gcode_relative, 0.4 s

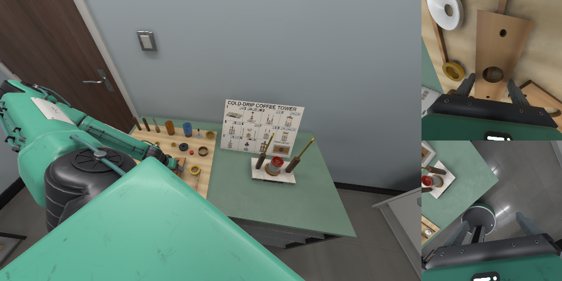R 487 -311 1148, 0 0 -100, 0 -100 0, 110. L 305 448 775, 33 -6 -94, -48 85 -23, 74. Base. Head 38 49. Camera 115 49 1473, 51 41 -76, 62 -78 0

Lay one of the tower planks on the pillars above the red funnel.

T1 G91 G1 X0.2 Y0.4 Z0.0
T2 G91 G1 X8.1 Y-3.6 Z39.4 A3.2 B2.0 C1.5 S64.6
